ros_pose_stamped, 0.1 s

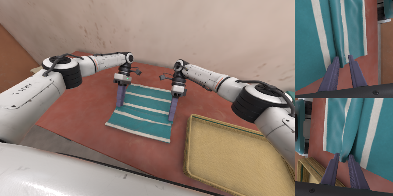R 416 -51 831, -68 3 -73, 73 -3 -68, 24. L 444 243 830, -68 4 -73, -73 4 68, 24. Base. Head 12 50. Camera 145 16 1289, 63 13 -77, 21 -98 0
right_pose: {position: {x: 0.4163, y: -0.0507, z: 0.8308}, orientation: {x: -0.673, y: -0.642, z: 0.252, w: 0.266}}
right_gripper: {position: 0.0237}
left_pose: {position: {x: 0.4435, y: 0.2427, z: 0.8303}, orientation: {x: 0.641, y: -0.675, z: -0.267, w: 0.250}}
left_gripper: {position: 0.0237}
base: {forward: 0.0000, left: 0.0000, turn_left: 0.000}
head: {pan: 0.210, tilt: 0.874}

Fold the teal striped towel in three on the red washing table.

right_pose: {position: {x: 0.4172, y: -0.0509, z: 0.8304}, orientation: {x: -0.675, y: -0.643, z: 0.250, w: 0.262}}
left_pose: {position: {x: 0.4446, y: 0.2424, z: 0.8303}, orientation: {x: 0.642, y: -0.675, z: -0.266, w: 0.248}}
base: {forward: 0.0002, left: 0.0000, turn_left: 0.000}
